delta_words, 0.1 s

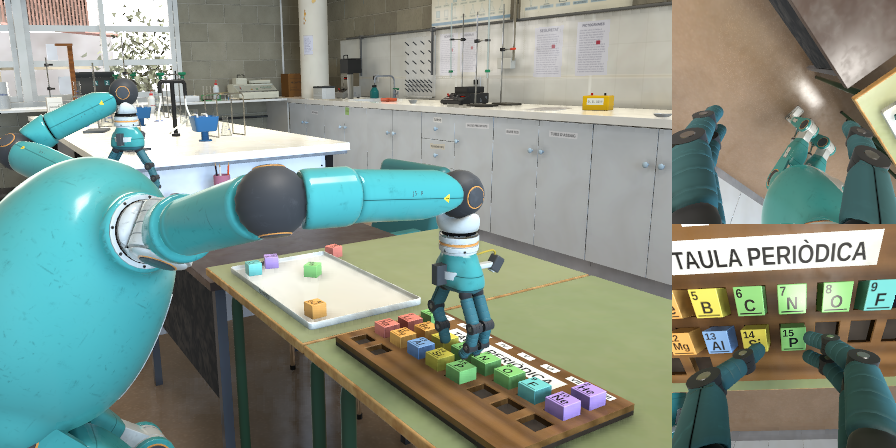R 180 415 944, 1 100 1, 49 0 -87, 42, tips 0 -30 145, 12 29 147, -12 29 147. L -549 273 1695, -1 100 0, 97 1 -25, 126, tips 0 75 145, 12 -74 147, -12 -74 147. Base. Camera 1251, -1 23 97, 100 2 0

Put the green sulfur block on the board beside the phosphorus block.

R left 16 up 11 away 36 ccw 3 open 3t500499500i500501500m500502500 L right 0 B500500500
